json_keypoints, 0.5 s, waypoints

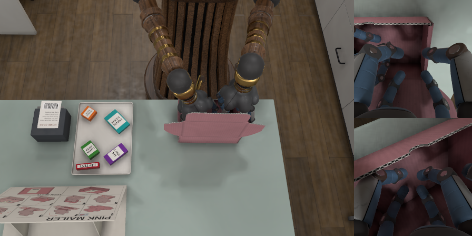R 548 -9 872, 14 40 -91, 88 37 30, 34, tips 0 -29 181, 25 0 179, 0 25 179, -27 0 179. L 546 85 950, 10 -1 -99, -68 73 -8, 58, tips 0 39 179, 38 0 179, 0 -39 179, -39 0 179. Base. Camera 1035 -171 2040, -40 4 -92, 2 100 4
{"right": {"points": [531.7, -57.0, 981.2, 524.3, -19.2, 864.4, 572.2, 0.8, 880.5], "thumb": [0.0, -29.3, 181.0], "index": [24.5, -0.2, 179.0], "middle": [-0.2, 24.6, 179.2], "ring": [-26.8, 0.0, 179.4]}, "left": {"points": [533.8, 85.8, 1068.9, 519.7, 113.2, 946.5, 572.8, 56.6, 952.5], "thumb": [0.0, 38.5, 178.9], "index": [38.2, -0.1, 178.6], "middle": [0.0, -38.8, 178.5], "ring": [-38.7, 0.4, 179.0]}, "base": [0.0, 0.0, 0.000]}

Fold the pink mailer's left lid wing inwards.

{"right": {"points": [531.7, -56.4, 979.8, 526.7, -17.6, 863.6, 570.7, 0.8, 878.6], "thumb": [0.0, -24.5, 179.2], "index": [24.4, -0.2, 179.1], "middle": [-0.2, 24.5, 179.3], "ring": [-24.8, 0.3, 179.2]}, "left": {"points": [534.0, 86.1, 1074.2, 519.8, 113.6, 951.9, 573.1, 56.9, 957.9], "thumb": [0.0, 38.6, 178.8], "index": [38.6, -0.2, 178.7], "middle": [0.0, -38.9, 178.5], "ring": [-38.3, 0.7, 178.5]}, "base": [0.1, 0.0, 0.000]}
